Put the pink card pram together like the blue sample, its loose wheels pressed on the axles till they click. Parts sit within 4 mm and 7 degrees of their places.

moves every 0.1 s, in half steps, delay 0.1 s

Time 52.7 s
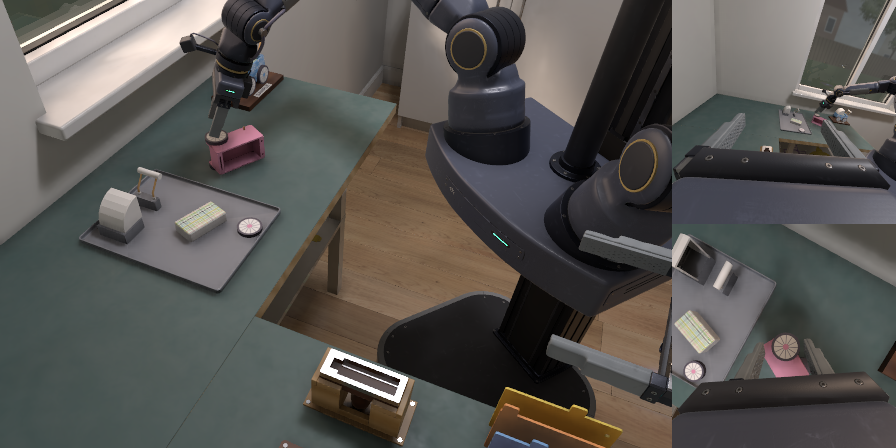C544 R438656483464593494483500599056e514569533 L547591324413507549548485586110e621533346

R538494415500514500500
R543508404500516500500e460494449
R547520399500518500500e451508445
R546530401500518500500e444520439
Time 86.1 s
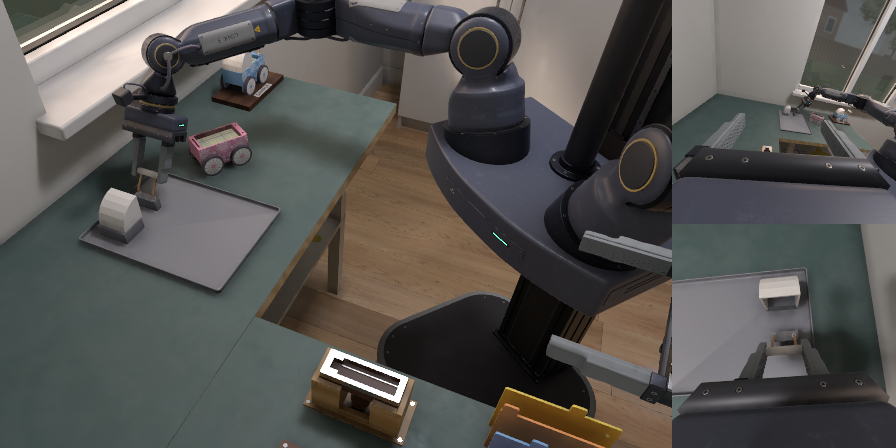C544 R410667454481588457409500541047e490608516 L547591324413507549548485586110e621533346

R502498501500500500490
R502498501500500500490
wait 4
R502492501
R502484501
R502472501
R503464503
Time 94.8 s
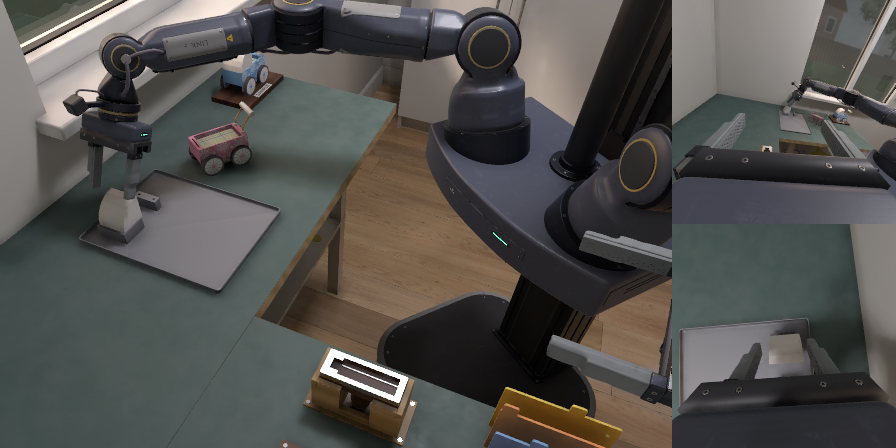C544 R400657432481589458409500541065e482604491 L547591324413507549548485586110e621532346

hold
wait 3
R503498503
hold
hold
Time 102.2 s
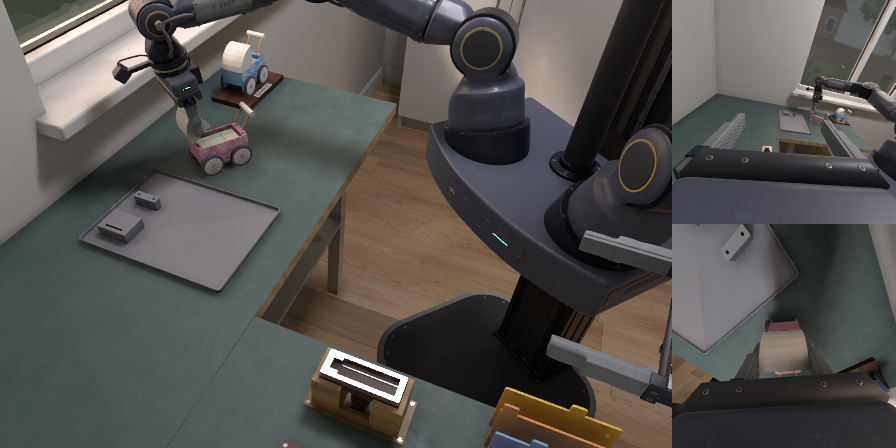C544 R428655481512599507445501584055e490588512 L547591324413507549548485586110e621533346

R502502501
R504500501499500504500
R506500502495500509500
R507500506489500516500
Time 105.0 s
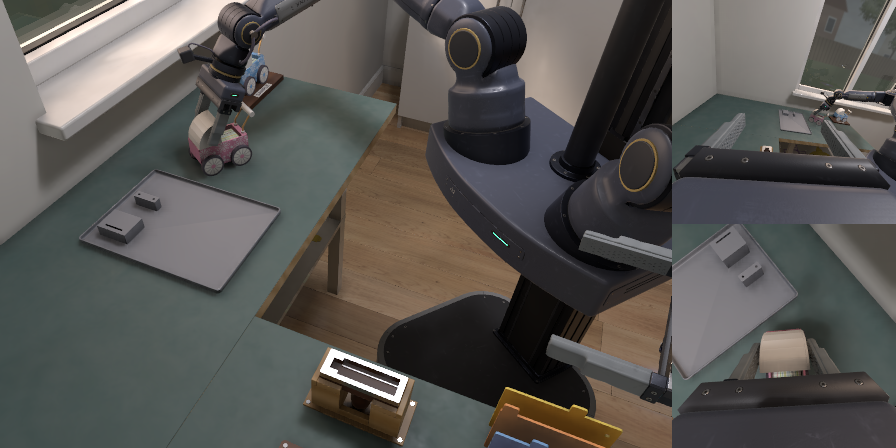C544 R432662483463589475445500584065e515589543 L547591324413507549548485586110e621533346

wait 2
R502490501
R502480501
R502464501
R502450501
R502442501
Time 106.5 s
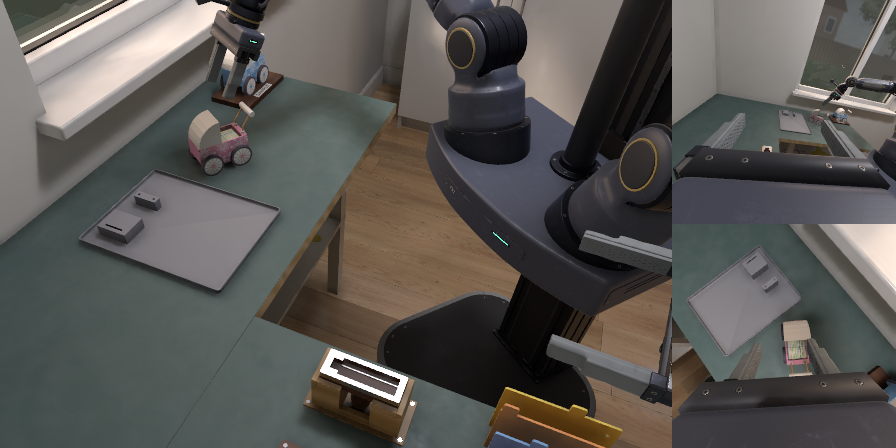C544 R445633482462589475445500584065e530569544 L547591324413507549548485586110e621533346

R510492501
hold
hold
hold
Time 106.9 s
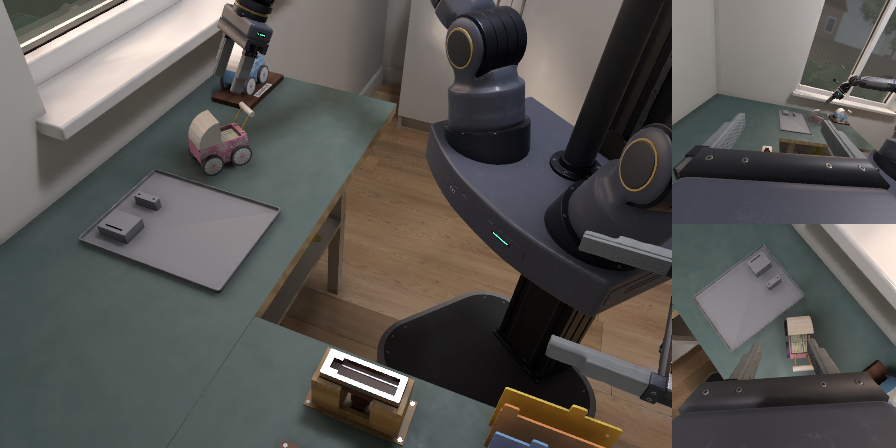C544 R447631482462589475445500584065e531568545 L547591324413507549548485586110e621533346

hold
hold
hold
hold
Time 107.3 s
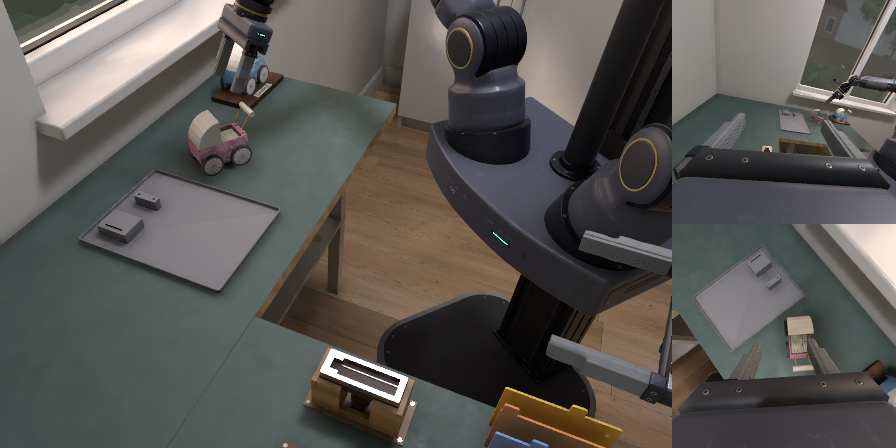C544 R447631482463589475445500584065e531568545 L547591324413507549548485586110e621533346

hold
hold
hold
hold
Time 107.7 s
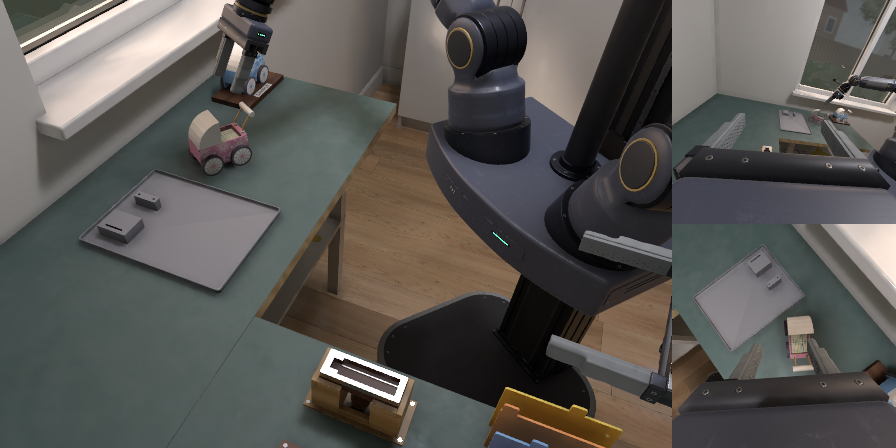C544 R447631482463589475445500584065e531568545 L547591324413507549548485586110e621533346

done
